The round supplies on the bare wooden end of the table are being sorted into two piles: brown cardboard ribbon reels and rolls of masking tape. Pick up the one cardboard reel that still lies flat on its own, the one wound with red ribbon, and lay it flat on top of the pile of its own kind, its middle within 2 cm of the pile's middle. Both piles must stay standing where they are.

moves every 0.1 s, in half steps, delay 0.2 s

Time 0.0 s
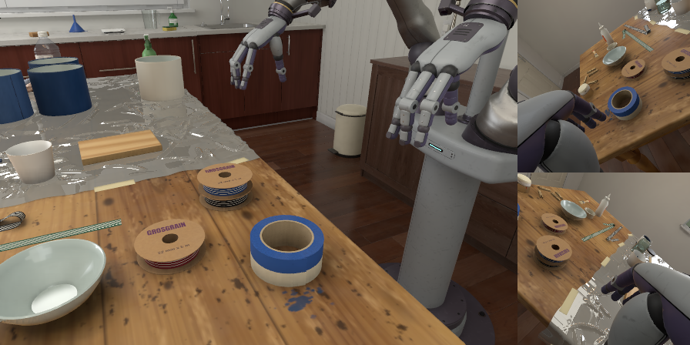C527 R499549477500600499415499447106t516488636i528615637m505616638r482616634 L560544378499600500584501554105t517512636i528385637m506384638r482384634

hold
Lm500501500
Lm500519500r501510502
Lm500542495r504541499
Lm500565476r506569479
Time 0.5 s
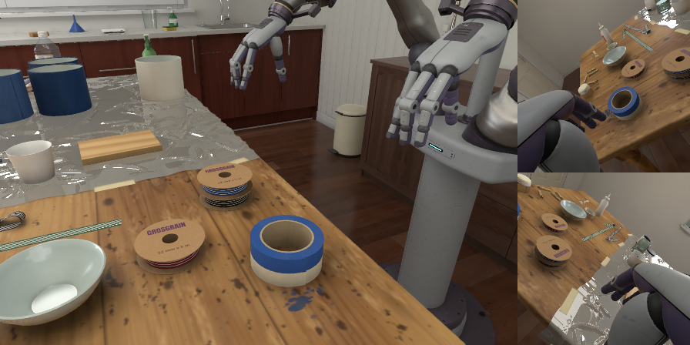C527 R499549477500600499415499447106t516488636i528615637m506616638r482616634 L560544378499600500584501554105t517512636i528385637m506385638r482384634

Li500501500m500560461r505569459
Lr503542463
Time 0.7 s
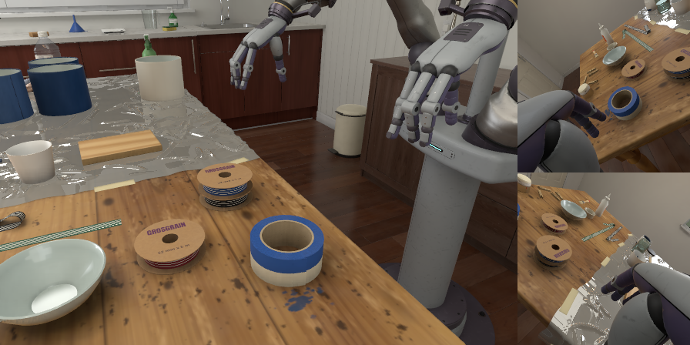C527 R499549477500600499415499447106t516488636i528615637m505616638r482616634 L560544378499600500584501554096t517512636i528385637m505414636r485410636

hold
Lm500503494r500505490
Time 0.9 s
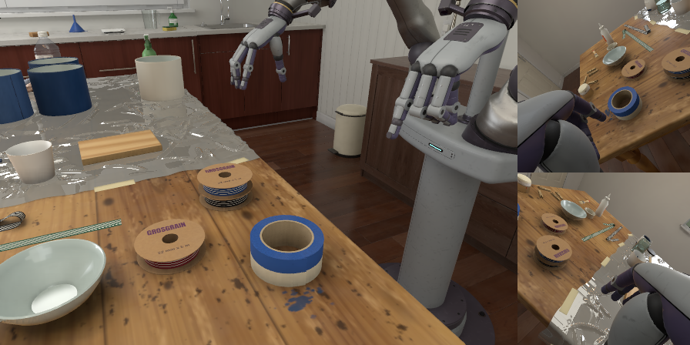C527 R499549477500600499415499447106t516488636i528615637m505616638r482616634 L560544378499600500584501554074t517512636i528386637m506457610r489459608

Li500501500r500503491
L484502499t500494501i499509501
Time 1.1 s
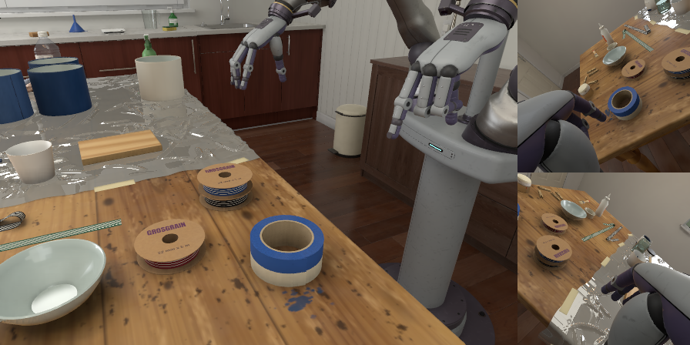C527 R499549477500600499415499447106t516488636i528615637m505616638r482616634 L560544378499600500584501554071t517512636i528386637m506463600r489466596

L460508496498500501500t500489501i499514501
L434512494497500504500t500487501i499514501r500501499
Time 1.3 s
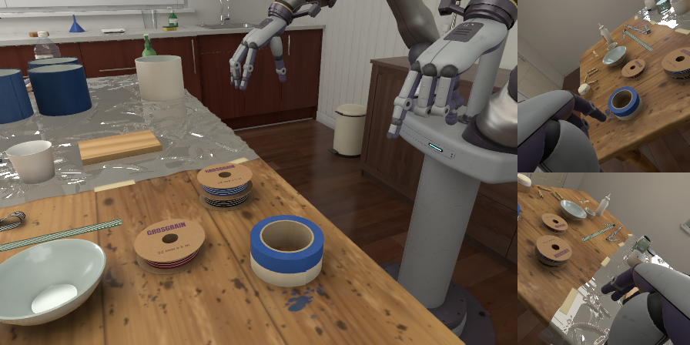C527 R499549477500600499415499447106t516488636i528615637m506616638r482616634 L560544378499600500584501554070t517512636i528387637m506464599r489468590

L412516492t500488500i499512500
L402518490497498504500t500488500i499511500
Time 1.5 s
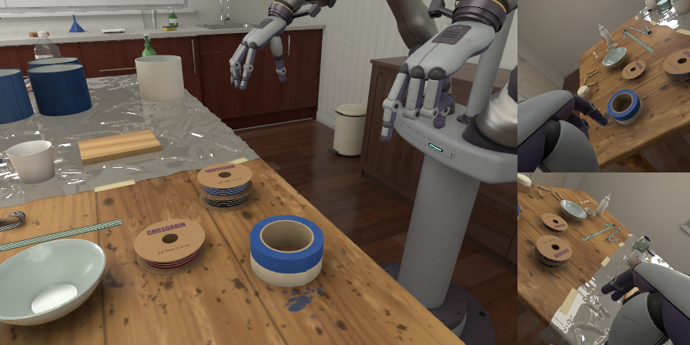C527 R499549477500600499415499447106t516488636i528615637m506616638r482616634 L554545378499600499584502554057t517504637i527397638m505464599r489469588

L398520490497498506500t500489500i499510500
L400520489497498506500t500495500i500504500
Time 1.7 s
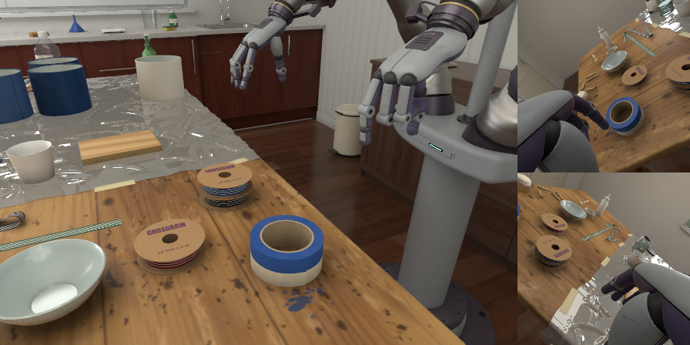C527 R499549477500600499415499447106t516488636i528615637m506616638r482616634 L544547377498600499584503554046t517497637i527404638m506463599r489469588

L400520489497498506500t501482499i499516498m500502496r500501496
L400522489497498506500t500498500i500501500m500501500r500499500
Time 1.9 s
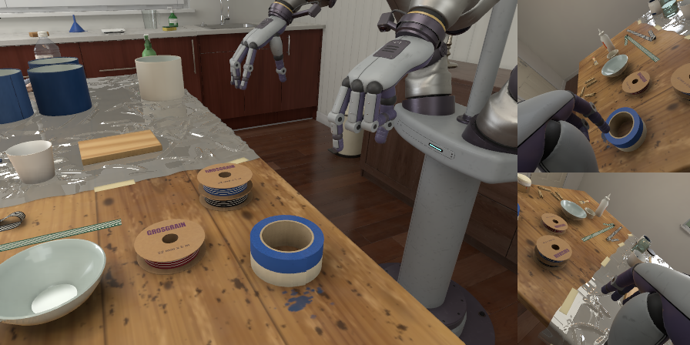C527 R499549477500600499415499447106t516488636i528615637m506616638r482616634 L533550376496600497584505554037t517490637i526410639m506464599r489469588

L402524490495500507500t500497500i500503500m500500501r500500501
L401526491495500507500t499505500i500493500
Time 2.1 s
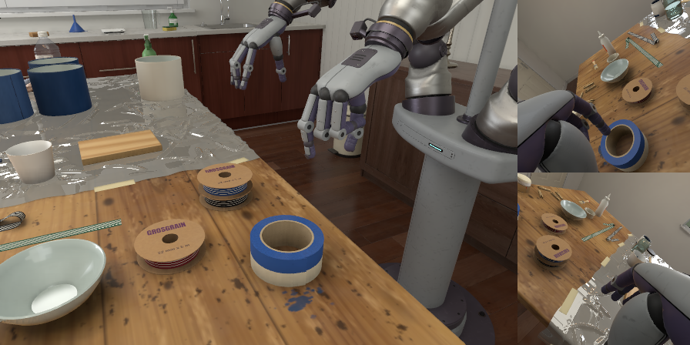C527 R499549477500600499415499447106t516488636i528615637m505616638r482616634 L521552375494600496583507555025t517483637i525417638m506464597r489470586

L398528490497498506500i500497500r500500501
L401532488497498506500
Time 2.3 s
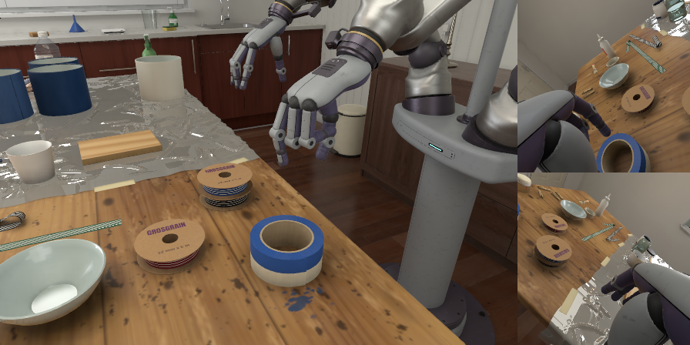C527 R499549477500600499415499447106t516488636i528615637m505616638r482616634 L511555374492600495583509555028t517484637i526415638m506464598r489469588

L403534488495498507500
L404538489
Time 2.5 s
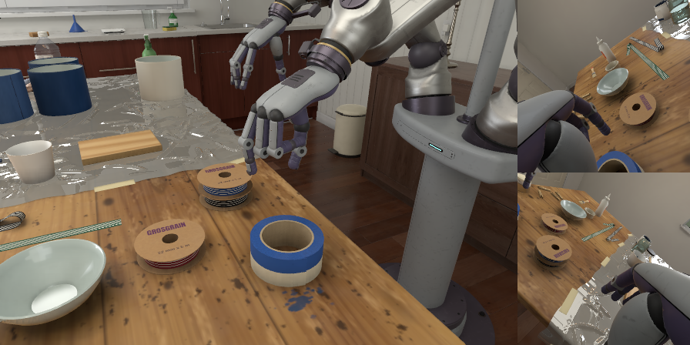C527 R499549477500600499415499447106t516488636i528615637m506616638r482616634 L500558373491599494582511556031t516486637i526413638m506464599r489469588

L405544491496500505500
L416548490496500505500
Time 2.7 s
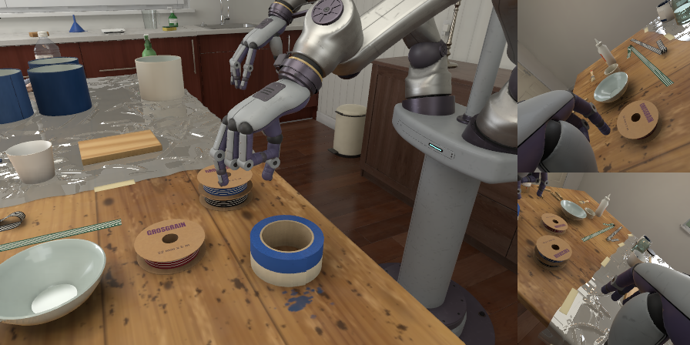C527 R499549477500600499415499447106t516488636i528615637m506616638r482616634 L489563372489599493582513556031t516486637i526412638m506464599r489469588

L427550491496498505500
L446546492
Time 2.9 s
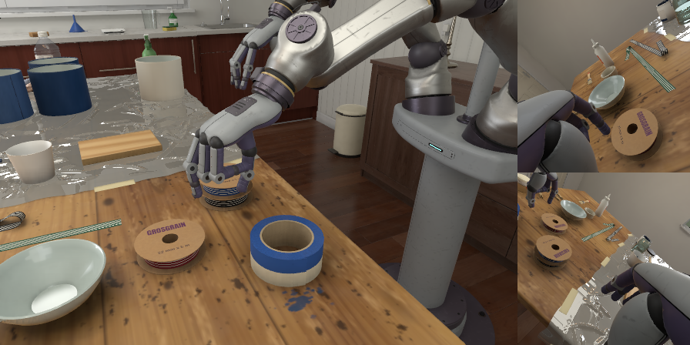C527 R499549477500600499415499447106t516488636i528615637m506616638r482616634 L479568371488599492582515556031t516486637i526412638m506464599r489469588

L461540495497500504500
L478524498
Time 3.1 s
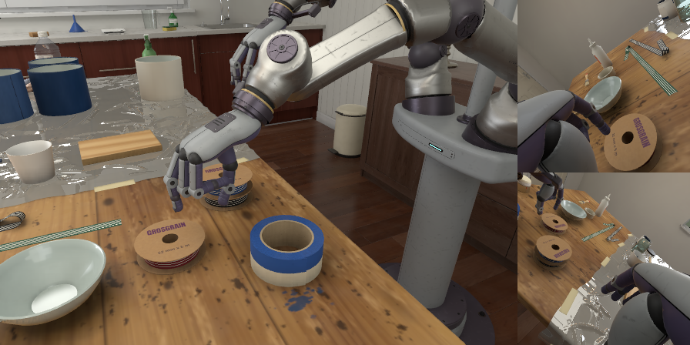C527 R499549477500600499415499447106t516488636i528615637m505616638r482616634 L472573370487599491581516556031t516486637i526412638m506464599r489469588

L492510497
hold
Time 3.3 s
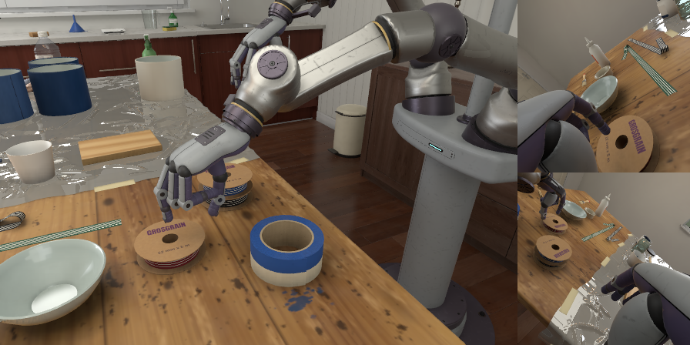C527 R499549477500600499415499447106t516488636i528615637m506616638r482616634 L469577370486599490581517556031t516486637i526412638m505464599r489469588

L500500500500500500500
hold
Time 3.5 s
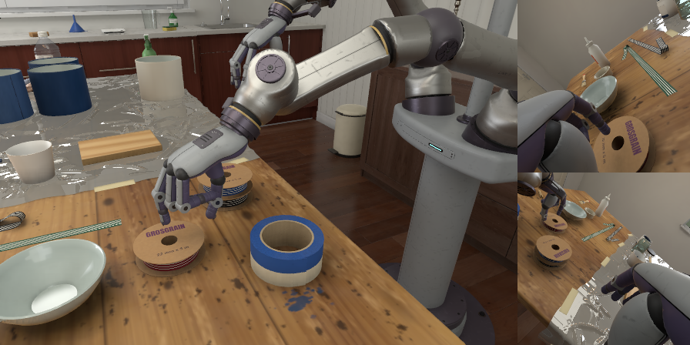C527 R499549477500600499415499447106t516488636i528615637m506616638r482616634 L469578370486598490581518556031t516486637i526412638m505464599r489469588

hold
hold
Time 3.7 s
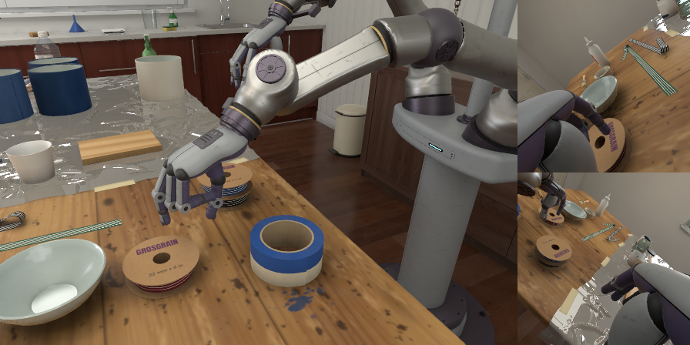C527 R499549477500600499415499447106t516488636i528615637m506616638r482616634 L469578370486598490581517556031t516486637i526412638m506464599r489469588

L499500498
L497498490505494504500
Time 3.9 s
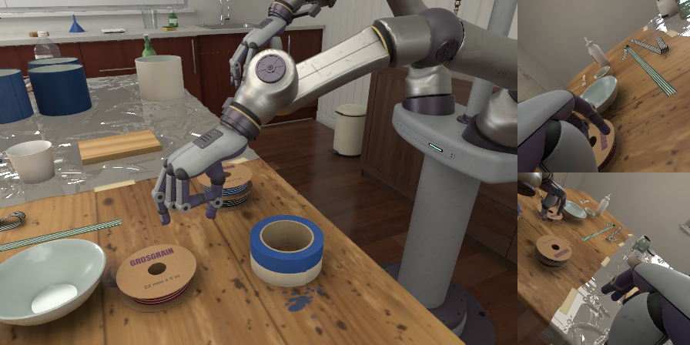C527 R499549477500600499415499447106t516488636i528615637m505616638r482616634 L469578370486598490581517556031t516486637i526412638m506464599r489469588

L497496481509488509500
L497494472514482513500
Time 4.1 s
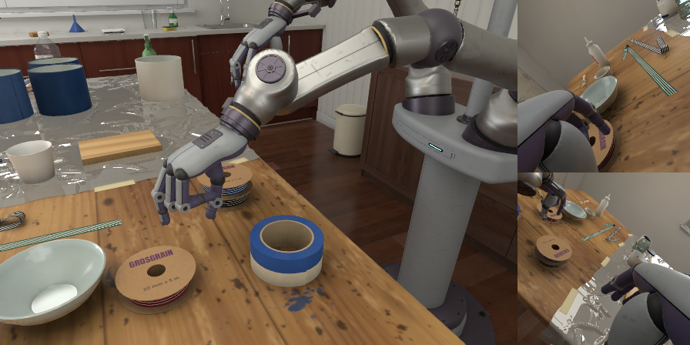C527 R499549477500600499415499447106t516488636i528615637m505616638r482616634 L468578369485598490581518556031t516486637i526412638m506464599r489469588

L495496469515480515500
L495500464516478517500
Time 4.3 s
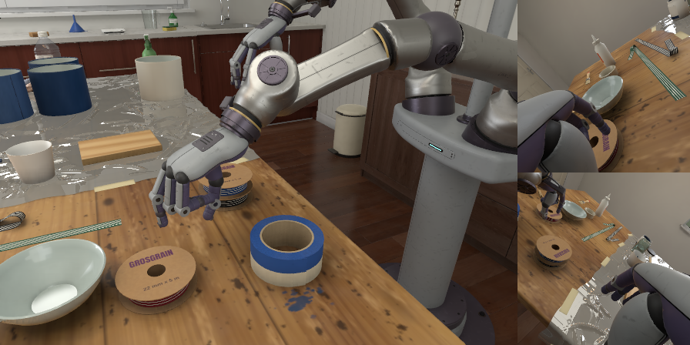C527 R499549477500600499415499447106t516488636i528615637m505616638r482616634 L468577367482598494577518561031t516486637i526412638m506464599r489469588

L494504463518476518500
L495512469518476518500
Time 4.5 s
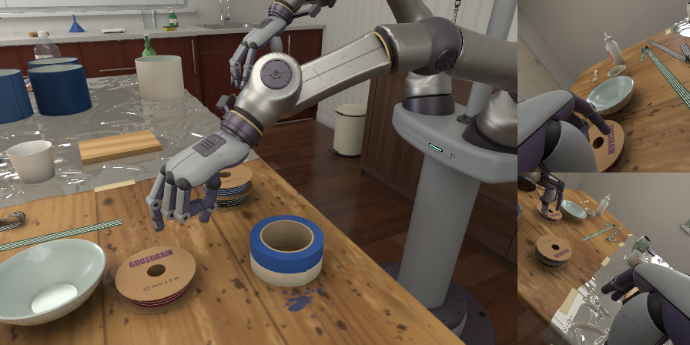C527 R499549477500600499415499447106t516488636i528615637m505616638r482616634 L467577364476597498570519569031t516486637i526412638m505464599r489469588

L497522477516476518500
L500526482516478517500
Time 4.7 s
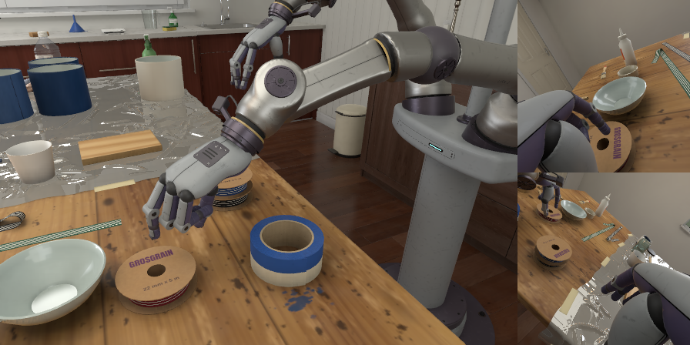C527 R499549477500600499415499447106t516488636i528615637m505616638r482616634 L466577360469595503562518576031t516486637i526412638m506464599r489469588

L500526491515480515500
L502526495512482514500
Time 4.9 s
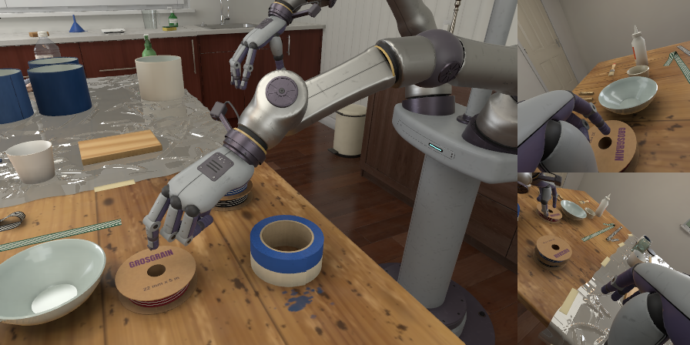C527 R499549477500600499415499447106t516488636i528615637m505616638r482616634 L466580358463593506554517582031t516486637i526412638m506464599r489469588

L502524499510486511500
L500520500
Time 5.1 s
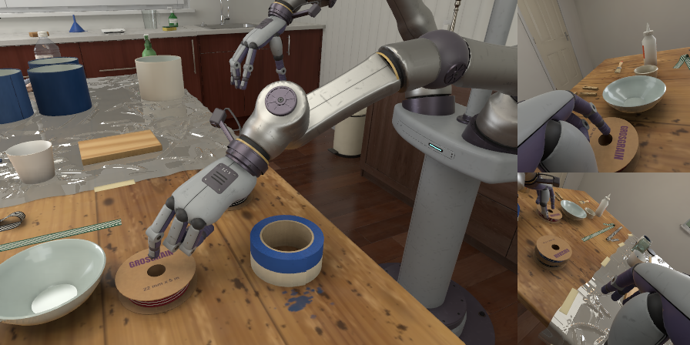C527 R499549477500600499415499447106t516488636i528615637m505616638r482616634 L466583357458590507547515587031t516486637i526412638m506464599r489469588

L498516501
L500514500
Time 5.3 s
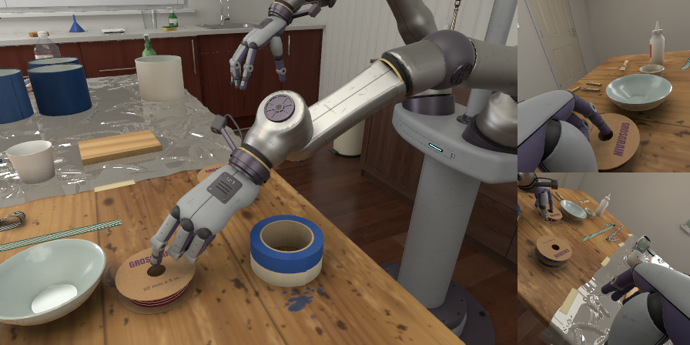C527 R499549477500600499415499447106t516488636i528615637m506616638r482616634 L466585357454589508543514589031t516486637i526412638m506464599r489469588

L500512500
L500510500
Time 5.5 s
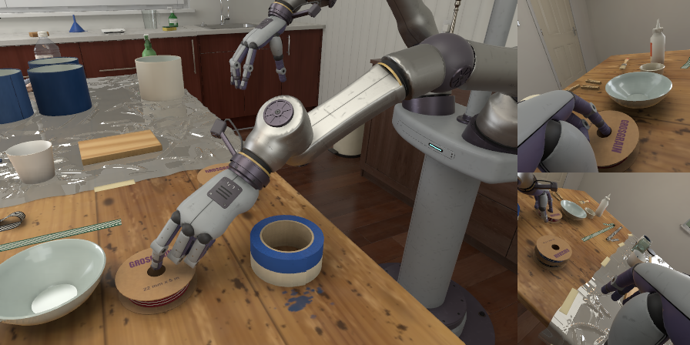C527 R499549477500600499415499447106t516488636i528615637m505616638r482616634 L466587357454588508543514589031t516486637i526412638m505464599r489469588

L500508500
hold
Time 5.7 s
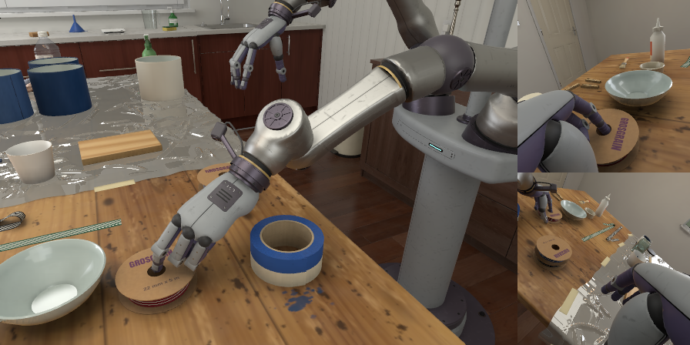C527 R499549477500600499415499447106t516488636i528615637m506616638r482616634 L466588357454588508543514589031t516486637i526412638m505464599r489469588

hold
L500502500
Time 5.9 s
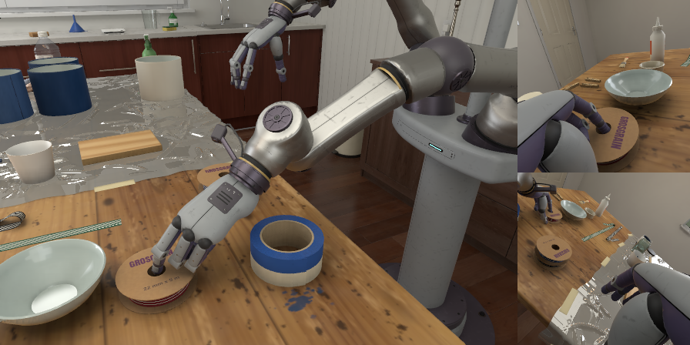C527 R499549477500600499415499447106t516488636i528615637m505616638r482616634 L466589357454588508543514589031t516486637i526412638m506464599r489469588

hold
Lt501496500i500503500
L498502496t500491500i499508500
Lt500487500i499512500
L497500495t500489500i499512500
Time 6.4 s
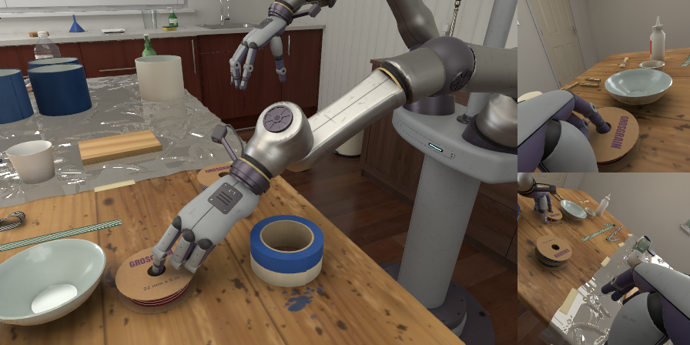C527 R499549477500600499415499447106t516488636i528615637m506616638r482616634 L466589357454588509543514589031t517486637i526413638m506464599r489469588

L497500495t500490500i499513500
L496500497t500491500i500506500
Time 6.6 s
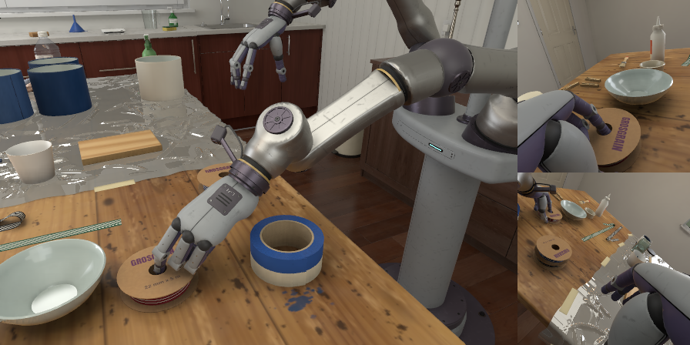C527 R499549477500600499415499447106t516488636i528615637m505616638r482616634 L466589357454588509543513589020t517479637i525419638m506464599r489469588

L496496497t500500499i500503499
L498482501t501495498i500507497m500501497r500501497
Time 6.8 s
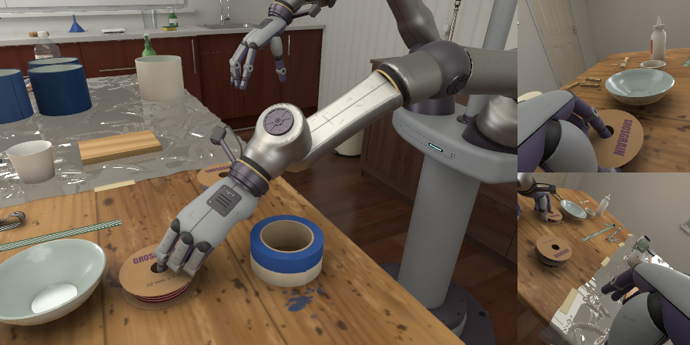C527 R499549477500600499415499447106t516488636i528615637m506616638r482616634 L465589356454588509543514589012t517474637i525425639m506464599r489469588

L502462508t501492497i499512496m500502495r500502495
L508442528501498502500t501489498m500502495
